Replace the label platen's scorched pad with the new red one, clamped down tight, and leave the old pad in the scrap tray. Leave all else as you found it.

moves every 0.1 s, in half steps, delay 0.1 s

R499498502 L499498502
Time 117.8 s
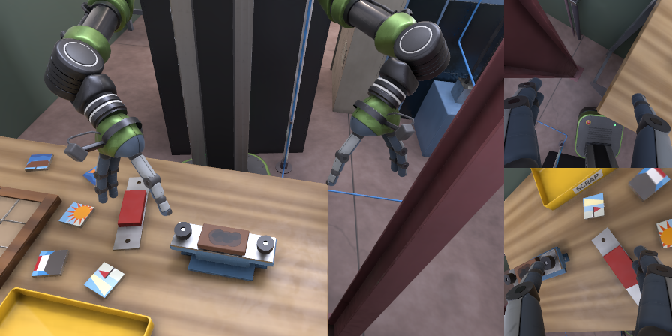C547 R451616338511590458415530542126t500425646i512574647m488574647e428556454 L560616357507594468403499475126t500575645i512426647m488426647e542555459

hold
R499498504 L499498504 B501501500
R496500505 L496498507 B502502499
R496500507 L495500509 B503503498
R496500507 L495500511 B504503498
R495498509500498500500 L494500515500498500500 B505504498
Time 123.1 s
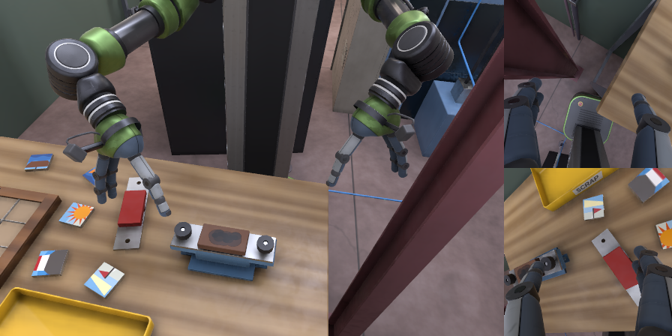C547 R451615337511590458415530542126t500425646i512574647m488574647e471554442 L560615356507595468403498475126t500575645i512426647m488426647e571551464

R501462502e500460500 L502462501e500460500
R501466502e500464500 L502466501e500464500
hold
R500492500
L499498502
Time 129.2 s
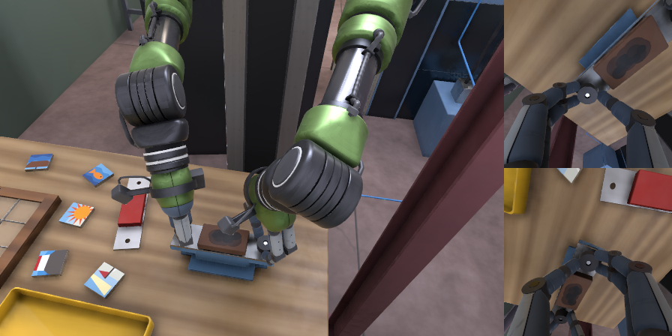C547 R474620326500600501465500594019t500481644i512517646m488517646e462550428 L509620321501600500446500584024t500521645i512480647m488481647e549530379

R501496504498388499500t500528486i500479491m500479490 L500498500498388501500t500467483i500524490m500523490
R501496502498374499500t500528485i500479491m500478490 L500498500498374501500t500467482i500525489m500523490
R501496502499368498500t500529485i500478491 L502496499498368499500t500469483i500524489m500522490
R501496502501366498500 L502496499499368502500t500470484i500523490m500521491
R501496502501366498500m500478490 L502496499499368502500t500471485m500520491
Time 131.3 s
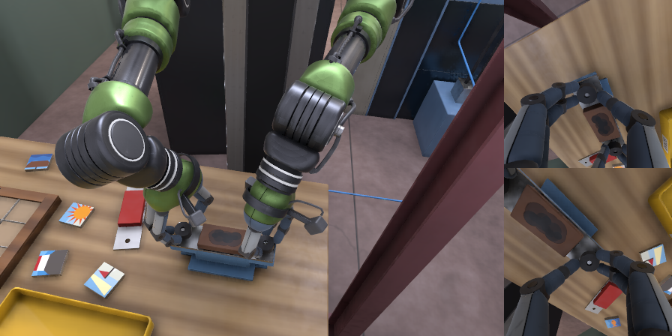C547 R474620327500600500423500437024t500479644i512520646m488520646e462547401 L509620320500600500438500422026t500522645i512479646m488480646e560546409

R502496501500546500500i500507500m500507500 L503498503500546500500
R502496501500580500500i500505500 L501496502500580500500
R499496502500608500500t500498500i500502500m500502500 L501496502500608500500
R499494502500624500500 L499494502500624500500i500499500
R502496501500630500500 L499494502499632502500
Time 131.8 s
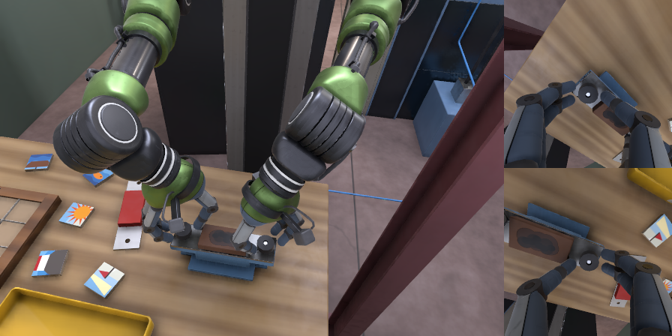C547 R474619327500600500402500479036t500474645i512527646m488527646e461548407 L509619320501600500409501458036t500527645i512474646m488474646e560545406

R502498501500634500500t500498501 L499498504501634502500m500500501
R502500501498634499500t500498501 L499500504501636502500t500502501
R502502501498634499500t500497501 L499502502502634501500t500503501
R502502501498628499500 L501502504502630501500
R502502501498622499500 L501502504502622501500t500505502
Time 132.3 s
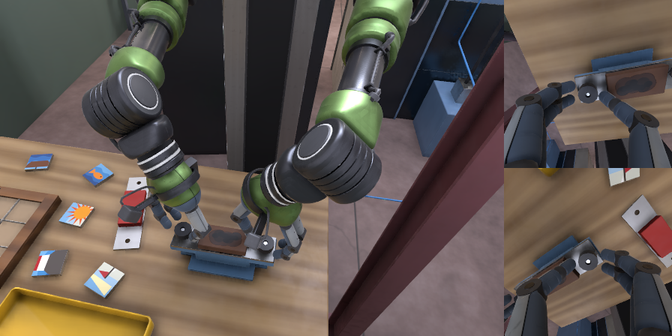C547 R474619327500600501427499569037t500473645i512527646m488527646e462550422 L509619320500600499414501551035t500525645i512474646m488473647e555538390

R502500501496602499500 L501502504502604501500
R502498501496566499500t500501500 L501498502500566500500t500503501
R502498501 Lt500500499
Lt500498499
L501498502
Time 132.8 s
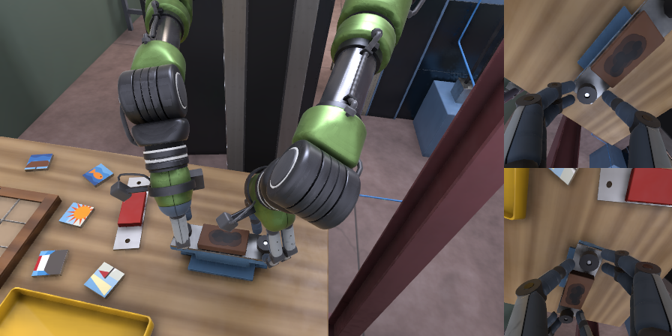C547 R473619326501600500474500597038t500472646i512527646m488527646e462550429 L509620321500600500455500589039t500529646i512474646m488474647e549529378

L501498502500500500500t500499500
Rt500503500i500498500m500498500 Lt500498500i500502500m500503500
R501500502t500506500i500490500m500490500 Lt500495500i500505500m500506500
R501500502500498500500 L502498501500498500500t500495500
Rt500506500i500496500m500495500 L501498502500496500500t500495500i500505500m500506500
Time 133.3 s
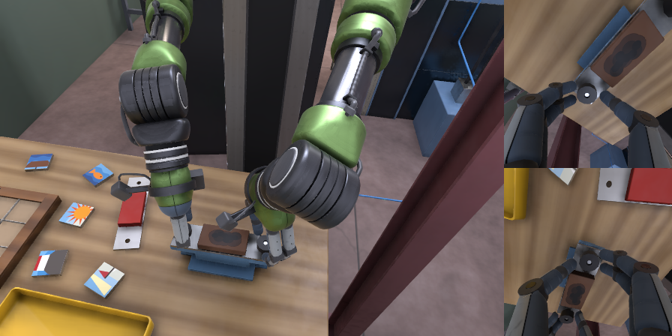C547 R474620326501600500474500597029t500476646i512523646m488523647e462550429 L509620321500600500455500589032t500525646i512476646m488477647e549529378

R501498504500496500500t500501500m500501500 Lt500495500i500505500m500505500
R501498502t500504498i500498499m500498499 L501500502500496500500t500495500i500505500
R501498502500494500500t500509497i500494498m500494498 L501500502500496500500t500498499i500501500m500503499
R501500502500490500500t500513495i500491497m500491497 L501498502500490500500t500495498i500502499m500505498
R501498502500482500500 L501498502500482500500t500492497i500504498m500507497
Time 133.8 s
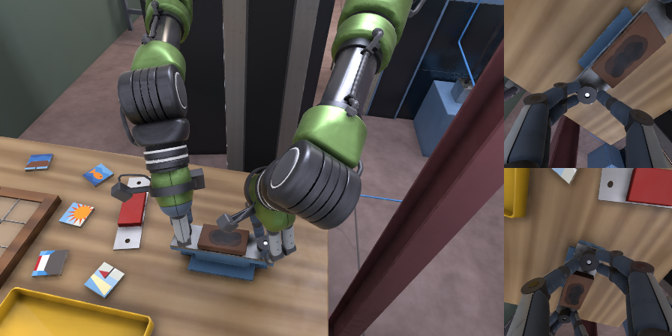C547 R474620326501600500472500596022t500480645i512519646m488518646e462550429 L509620321500600500452500588023t500521646i512481647m488481647e549529378

R501498504499454502500t500512496i500491498m500492498 L501498502500454500500t500492497
R501498504499422502500t500510497m500493498 L499498502498422499500t500491497i500505498m500508497
R501498504500392500500t500511496i500491497m500492498 L499498502498392499500i500505499m500508498
R501498502500378500500m500493498 L500498500498378499500t500490497i500506499m500509498
R501498502501370498500t500512496 L500498500499370502500t500489496i500507498m500509497
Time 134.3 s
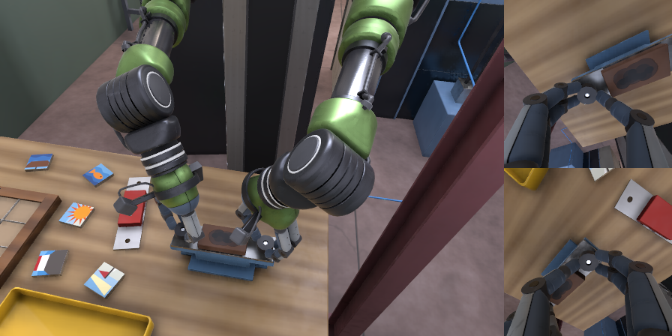C547 R474620327499600500432499573020t500480645i512518646m488517646e462550426 L509620321501600500418501557021t500520645i512482646m488482646e553535385

R501498502499368498500 L502498501499368502500t500488496m500510497
R501498502501366498500 L502498501498368501500
R501498502501368498500 L502498501498368501500
R501498502500370500500 L500498500498372501500
R501498502500376500500 L502498501498378501500
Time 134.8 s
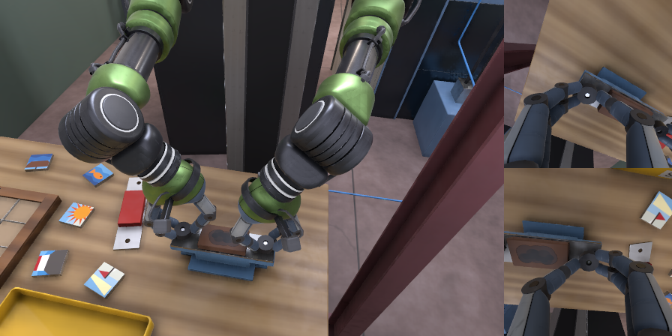C547 R474620327500600500401500486020t500480645i512519646m488517646e461549412 L509620320501600500406501465020t500519645i512483646m488482647e559544402

R501498502500396500500 L500498500498396501500
R501498502502432501500 L500498500498434501500
Rt500510497i500492498m500494498 L500498500498468501500
Ri500491498m500493498
Rt500511496i500490497m500492497
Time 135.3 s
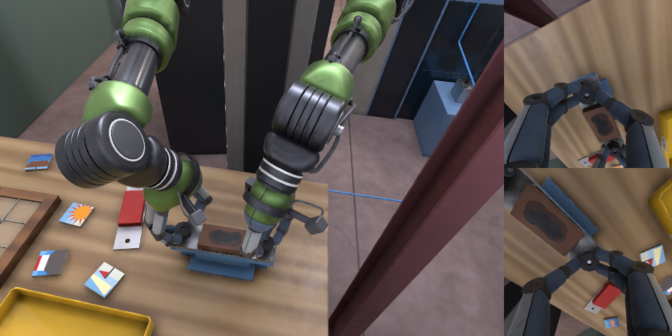C547 R474620327500600500424500435020t500481645i512519646m488518646e462547401 L509620320500600500439500421020t500519645i512482646m488482647e560546409

Rt500507498i500492498m500494499
Rt500506498i500494498m500496499 Lt500491497m500509497
R502498501500504500500t500502499i500497499m500498499 L501498502500506500500t500496499i500503499m500504499
R502498501500512500500t500499500i500501500m500500499 L501498502500514500500t500501500i500499500m500499500
R502498501500542500500t500498500i500502500m500502500 L501498502502542501500t500502500i500498500m500498500
R502498501500576500500t500497500i500503500m500503500 L501498502502574499500t500503500i500497500m500497500
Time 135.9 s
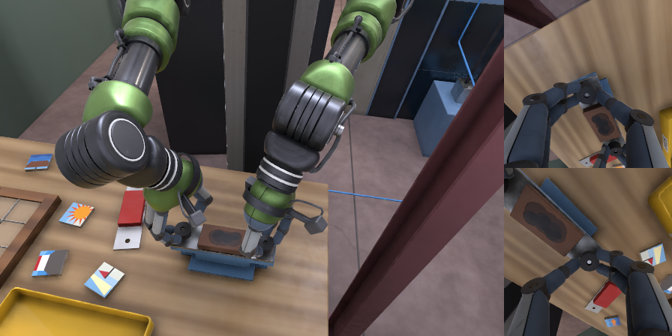C547 R474620327500600500422500438023t500479645i512520646m488519646e462547401 L509620320500600499436500423023t500520645i512481646m488481647e560546409

R502496501500606500500t500498500 L501498502502604501500i500497500m500497500
R501494502500622500500 L501496504500622500500t500502500i500498500
R501496502498630499500 L499494504499632502500
R501498502498634499500m500501500 L499494504499636502500
R501500502498636499500t500499500m500502500 L499496502501636502500m500499500
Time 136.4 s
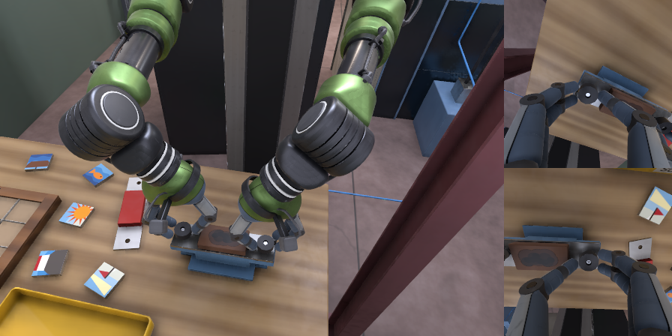C547 R474619327499600500401499512028t500477645i512523646m488522646e461549412 L509620320501600500400501490029t500523645i512478646m488478647e559544402

R502502501498636499500 L499498502501636502500
R500502500498630499500 L501500502502632501500
R502500501498624499500t500499500i500501500 L501500502502626501500
R502498501496608499500 L501500502502610501500t500501500i500499500
R502498501496574499500 L501498504502574501500
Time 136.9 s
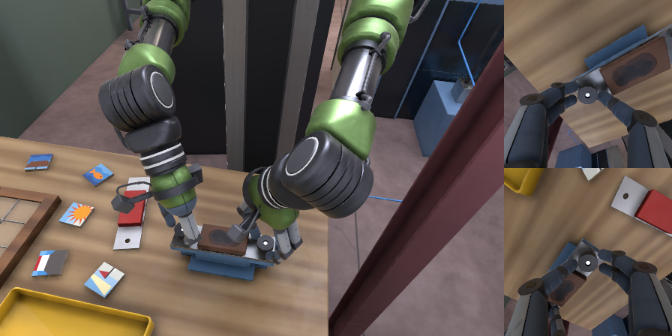C547 R473620327500600501452499588030t500476645i512523646m488523646e462550426 L509620320500600499435501576029t500523645i512478646m488477647e552534384

L501498504
L503498505500512500500
hold
hold
Lm500502499
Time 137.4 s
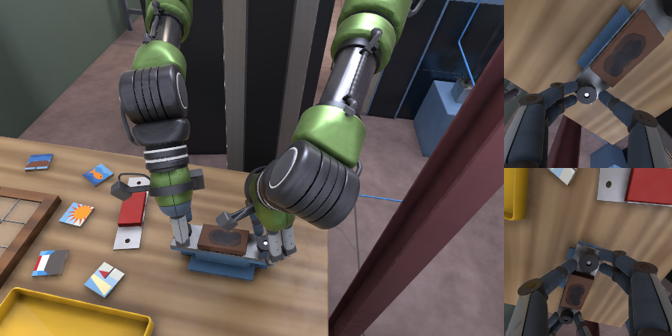C547 R473620326500600500475501597031t500475645i512524646m488523646e462550429 L509620321500600500455500589030t500524645i512477646m488477647e549529378

Rt500504500i500495500m500496500 L502498501500498500500t500496500i500504500m500506499
R502498501500498500500 Lm500506500
R501498502500496500500t500504500 L500498500500494500500
R501498502500492500500t500504500i500496500m500496500 L499498502500492500500t500501500i500499500m500499500
R501498502500488500500t500502500i500498500m500499500 L501498502500486500500t500496499i500502500m500502499
R501500502500476500500t500505498i500496498m500497499 L501498502500476500500t500492497i500505498m500505497
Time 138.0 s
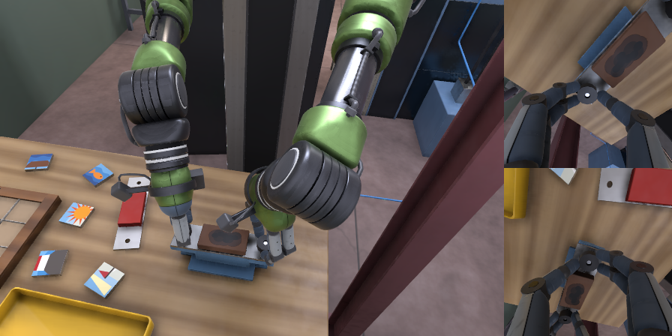C547 R474620326501600500472501596023t500479645i512520647m488520646e462550429 L509620321500600500453500588024t500522645i512480646m488481647e549529378

R501500502502448501500t500506497i500495498m500496498 L501500502498448499500t500488496i500508498m500508497
R501500502500416500500t500507497i500494498m500495498 L500500500498416499500
R503498503500388500500m500496499 L500498500498390499500t500491497
R503498503498374499500t500509497i500494498m500495499 L500498500499376502500t500490497m500508498
R503498503498368499500t500510497i500494498m500494499 L502498501499370502500t500488496i500507498m500509498
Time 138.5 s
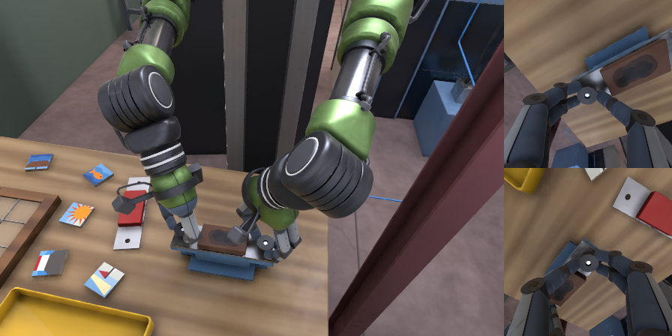C547 R474620326500600501436500577021t500480644i512518646m488518645e462550425 L509620321501600500421501561022t500520645i512482646m488482646e553535386

R501498502498368499500i500493498 L502498501499368502500
R501498502500368500500m500494498 L502498501498368501500
R501498504500368500500t500510497 L502498501498368499500m500508497
R501498504502372499500t500511496i500492497m500493497 L502498501498372499500
R501498504502378499500m500493498 L502500501498378501500
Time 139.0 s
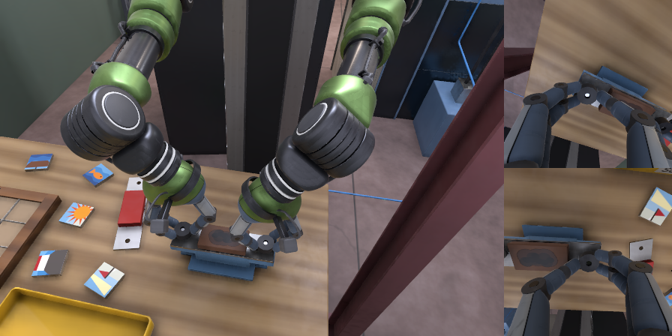C547 R474620327499600499400499492020t500481644i512518646m488518646e461549411 L509620320501600501404501471021t500520645i512482646m488483646e559544403

R501498502502404499500 L500498500498404501500
R501498502500440500500 L500498500498440501500t500490497i500506498m500507498
Lt500489497i500507498m500508498
R501498502 Lt500491498i500507498
Lt500490497i500508498m500509497
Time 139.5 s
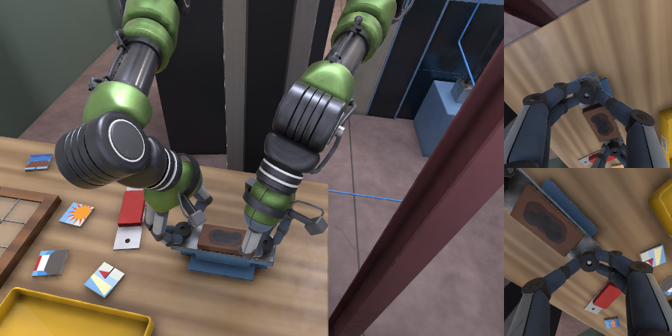C547 R474620327500600500424500435020t500482644i512518646m488518646e462547401 L509620320500600500439500421021t500519645i512481646m488482646e560546409

Lt500492497i500507498
R501498502500502500500t500507498i500493498m500494498 L501500502498502499500t500493498i500506498m500507498
R501498502500506500500t500503499i500498499m500498499 L501500502498506499500t500498499i500502499m500502499
R501498502500518500500t500499500i500501500m500501500 L501500502500518500500t500501500i500499500m500499500
R502496501500548500500t500498500i500502500m500502500 L501500502500548500500t500502500i500498500m500498500
R502496501500582500500t500497500i500502500m500502500 L501498502502582501500t500503500i500497500m500496500
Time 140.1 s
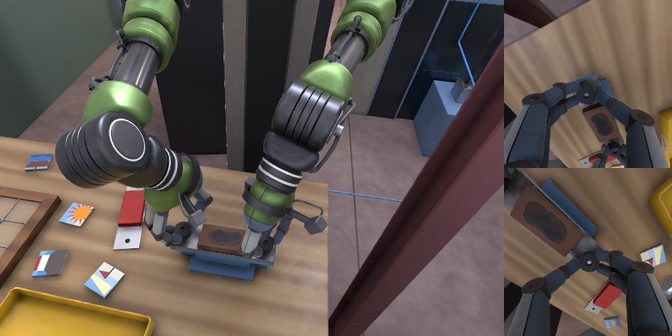C547 R474620327500600500422500437021t500481644i512519646m488519646e462547401 L509620320500600500437500422023t500520645i512480646m488481646e560546409

R502494501500610500500 L501496502500610500500m500497500
R502494501500624500500i500501500 L501494502500624500500
R502496501500632500500 L499494502499632502500m500498500
R501500502501634498500i500501500m500501500 L499494502499636502500t500501500
R501502502498636499500 L499496502501636502500m500499500
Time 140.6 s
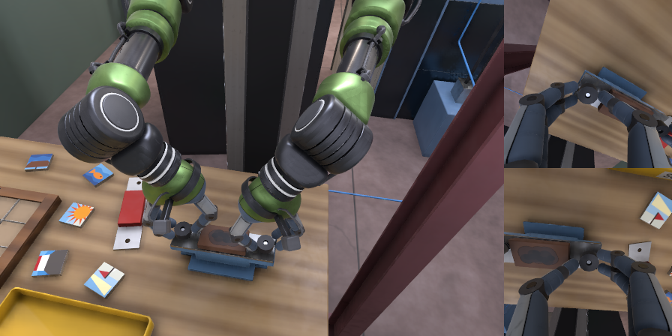C547 R474619327499600500400499506026t500478644i512521646m488521646e461549413 L509620320501600500401501485029t500523645i512477646m488477646e559544401

R499502502498634499500t500499500i500501500m500501500 L501498502501636502500
R500500500498630499500t500498500i500501500m500501500 L501500502502630501500
R500500500498622499500t500499501 L501500502502624501500
R502498499496602499500 L501500504502602501500
R502498499496566501500t500499501 L501498504502566501500
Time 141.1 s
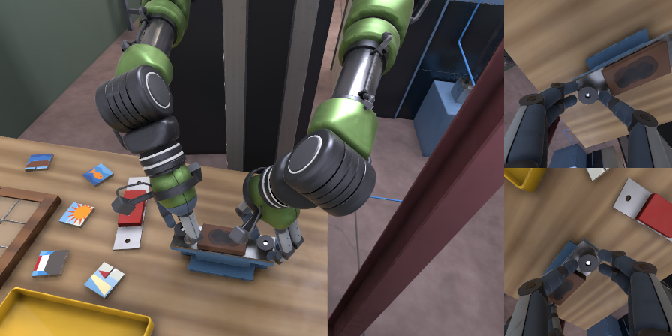C547 R473620327500600501448499585029t500476645i512523646m488522646e462550426 L509620320500600499431501573030t500524645i512477646m488477646e552534383

Rm500501500
R503498503i500501500
R503498503500502500500 Li500499500
hold
Rt500503500i500498500m500498500 Lt500499500i500502500m500502500
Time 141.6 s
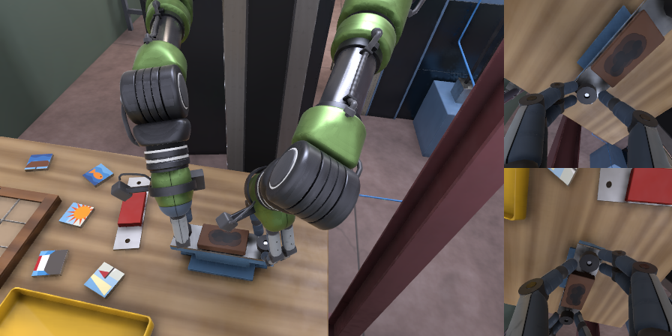C547 R474620326500600499475501597030t500476645i512523646m488523646e462550429 L509620321500600500455500589030t500524645i512477646m488477646e548529378

Rt500505500i500496500m500496500 Lt500496500i500504500m500505500
R499500504500498500500t500505500 L502498501500498500500
R501498504500496500500t500504500i500496500m500496500 L501498502500496500500t500496500i500504500m500505500
R501498504500492500500t500501499i500499500m500501500 L501498502500494500500t500499500i500501500m500501500
R501498504500488500500t500506498i500497499m500497499 L501498502498488499500t500495499i500503499m500504499
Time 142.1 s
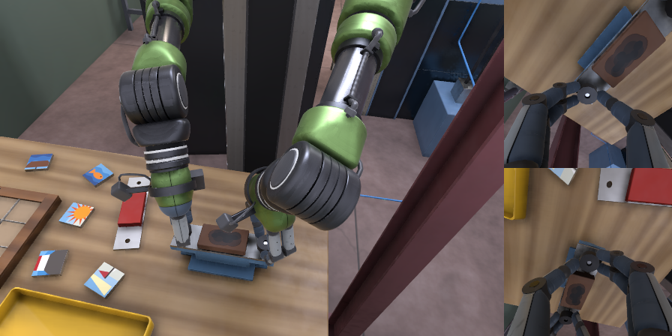C547 R474620326500600500474500596023t500479646i512520646m488520646e462550429 L509620321500600500454500589024t500521645i512481646m488481647e548529378

R501500502500480500500t500511496i500493498m500494498 L501498502498480499500t500492497i500505498m500506498
R501500502500454500500t500514495i500492497m500492497 L501500502498454499500
R501498504500422500500m500493498 L499500502500422500500t500491497i500506499m500507498
R501498504500392500500i500491497m500493498 L500498500500392500500
R501498504500376500500 L500498500499376502500t500491497i500506499m500507498
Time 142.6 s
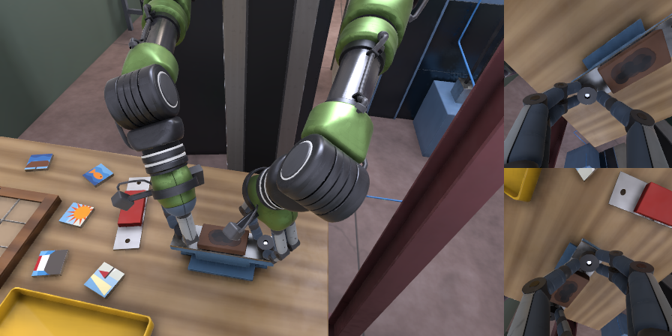C547 R474620326500600500446500584020t500481645i512519646m488518645e462550427 L509620321501600500429501570021t500519645i512482646m488482646e551533382

R501498504500370500500 L502498501498370501500t500489497i500507498m500508498
R501498504500368500500 L502498501498368501500t500488496i500508497m500509497
R501498504501366498500 L500498500498368501500
R501498504501366498500 L500500500498368501500m500508497
R501498504501370498500 L500498500498372501500t500490497i500505499m500507498
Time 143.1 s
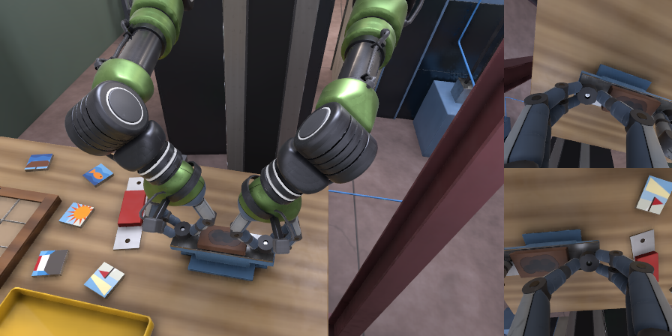C547 R474620327499600500400499506020t500481645i512519646m488518645e461550415 L509620320501600500401501484020t500519645i512483646m488483646e558543399

R501498504500376500500 L502498501498378501500t500489496i500506498m500508497
R501498504502394501500t500509497i500494498m500496499 L500498500498396501500m500507497
R501498502502432501500 L500498500498434501500
R501498502 L500498500498468501500m500508497
Rt500508498 Lt500489496i500509497m500510497
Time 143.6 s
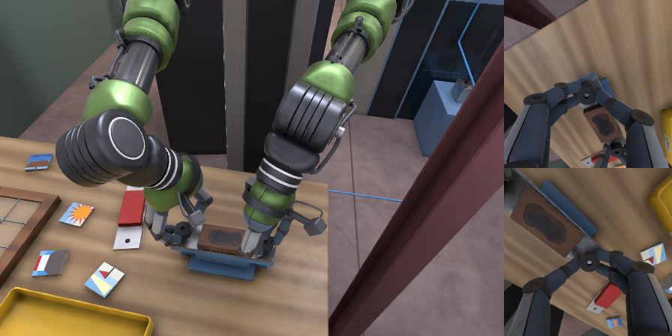C547 R474620327500600500423500436021t500481645i512520646m488518646e462547401 L509620320500600500438500422020t500518644i512482646m488482646e560546409

hold
hold
R501498502500506500500t500507498i500494499m500496499 L501498502500506500500t500491497i500508498m500508498
R501498502500516500500t500503499i500498500m500498500 L501498502502518501500t500496499i500503499m500504499
R502498501500548500500t500499500i500501500m500501500 L501498502502550501500t500501500i500499500m500499500
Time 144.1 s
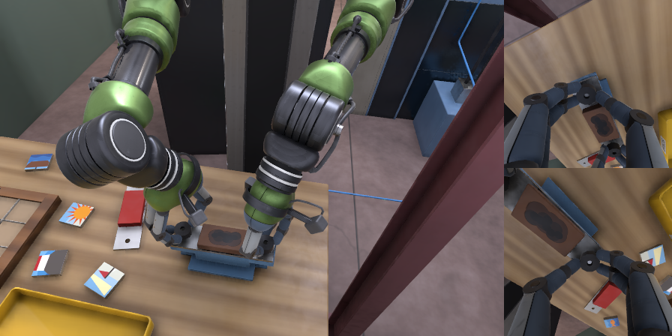C547 R474620327500600500423500436021t500481645i512520646m488519646e462547401 L509620320500600499439500421020t500519644i512482646m488482646e560546409

R502496501500582500500t500498500i500502500m500502500 L501498502502582501500t500502500i500498500m500498500
R502496501500610500500t500497500i500503500m500503500 L501498502500610500500t500503500i500497500m500497500
R502494501500624500500 L501496502500626500500
R500496500500632500500i500500499 L499494504499634502500m500498500
R499498502498634499500t500498500i500500499 L499494504501636502500
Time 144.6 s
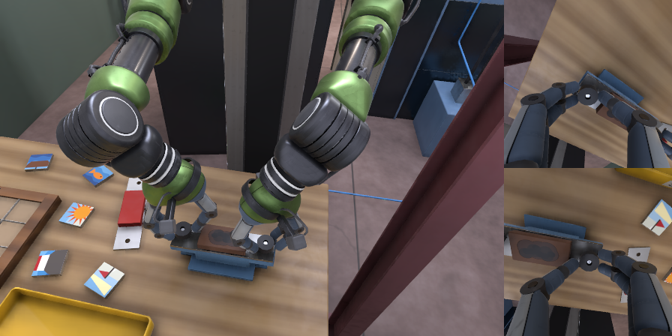C547 R474619327499600501400499496028t500478645i512523646m488522646e461549410 L509620320502600500403501475028t500523645i512479646m488479646e559545404

R501500502498636499500i500501500m500501500 L499496504501636502500t500499499
R501502502498634499500i500501501 L501498502501636502500i500499500
R502502501498630499500t500499500 L501500502502630501500
R501500498498622499500 L501500502502622501500t500500501
R502498499496604499500 L501500504502602501500t500500501
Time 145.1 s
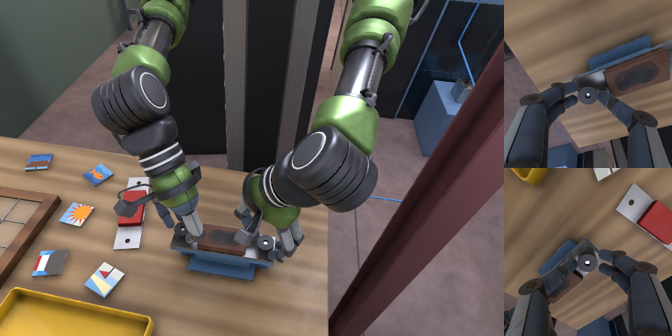C547 R473620327500600501441499580030t500476645i512524647m488523646e462550425 L509620320500600499425501566028t500522644i512478646m488478646e554536387

R502498499496566499500 L501498504502566501500
R504498501
L501498502500510500500
L501498502m500499500
Lt500501500i500499500
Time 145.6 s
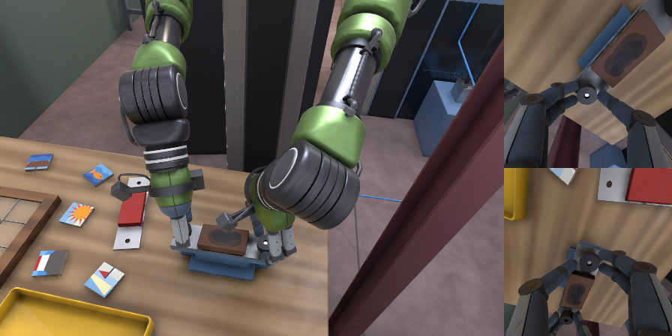C547 R474620326501600500474500597030t500476645i512523647m488523646e462550429 L509620321500600500455500589028t500523645i512478646m488478646e549529378

Rt500502500i500497500m500498500 Lt500498500i500502500m500502500
Rt500505500i500495500m500496500 L501498502500498500500t500496500i500504500m500505500
Ri500495500
R499500504500496500500t500505500i500496500m500496500 L502498501500496500500t500501500i500504500m500504500
R501498502500494500500t500501499i500498499m500499499 L502498501500494500500t500497499i500502499m500502499
R501500502500488500500t500506498i500495498m500496499 L502498501500488500500t500491497i500505498m500506498
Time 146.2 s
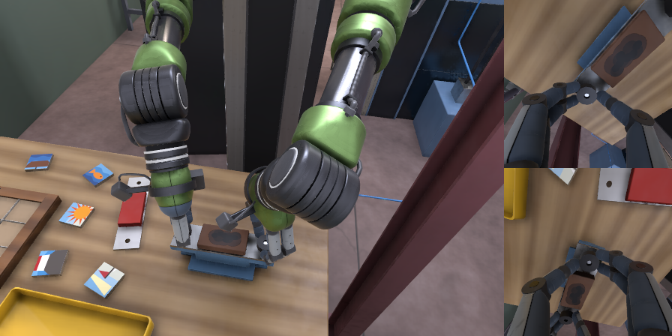C547 R474620326501600500474500597023t500480646i512520647m488520646e462550429 L509620321500600500454500589024t500521646i512480647m488480647e549529378

R501500502500480500500t500511496i500492497m500493498 L501498502500480500500t500486495i500507497m500508497
R501498502500454500500t500512495i500491497m500492497 L501498502500452500500t500488496i500505499m500507498
R501498504499422502500t500512495i500491497m500491497 L502498501498420499500i500505498m500508497
R501498504499394502500t500512496 L502498501498392499500t500489496i500506498
R501498504500376500500m500492498 L502498501498378499500
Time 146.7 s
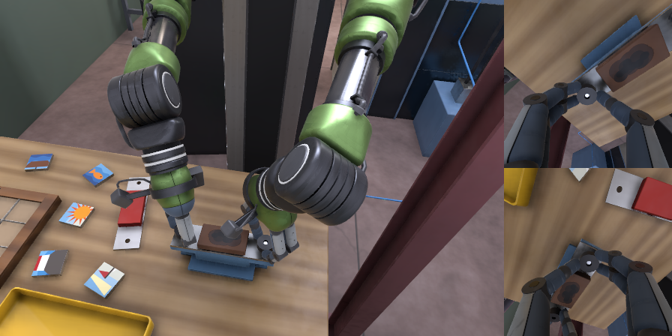C547 R474620326500600500452500588020t500481645i512518646m488518646e462550427 L509620321500600500434500576021t500520645i512482646m488481646e551533382

R503498505501370498500 L502498501499370502500
R503498505501366498500 L502498501499368502500
R501498504501366498500 L502498501498366501500
R501498504501366498500 L502498501498366501500
R501498504501372498500 L502498501498370501500
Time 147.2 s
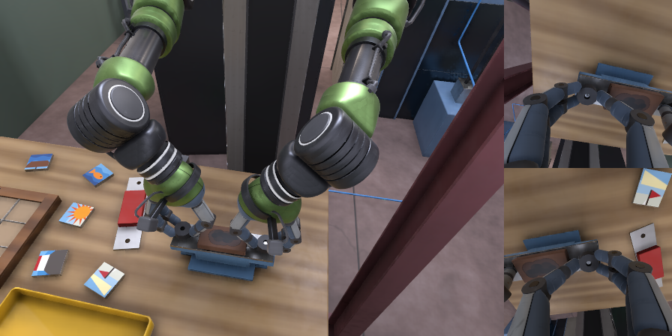C547 R474620327500600500401500515020t500481645i512518646m488518646e461550415 L509620320501600501400501494021t500520645i512483645m488481646e558543399

R501498504500378500500 L502498501498376501500
R501498504500396500500 L500498500498396501500
R501498504502432501500 L500498500496432501500
Lt500490497i500504499
L501498502498490499500t500494498i500503499m500506498
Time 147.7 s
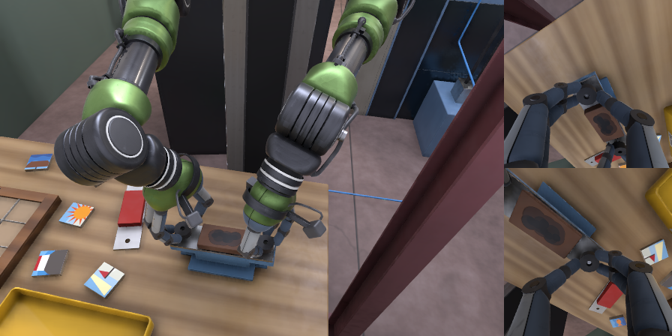C547 R474620327500600499422500438020t500481645i512518646m488519646e461547402 L509620320500600501436500423021t500519644i512482646m488481646e560546409

R501498502
R501498502500500500500
Rt500509497i500492498 Lt500494498i500503499m500506498
R501498502500506500500t500504499i500497499m500497499 L501498502500506500500t500498500i500501500m500502500
R501498502500514500500t500499500i500501500m500501500 L501498502500512500500t500501500i500499500m500499500
R501498502500542500500t500498500i500502500m500502500 L501498502500542500500t500502500i500498500m500498500
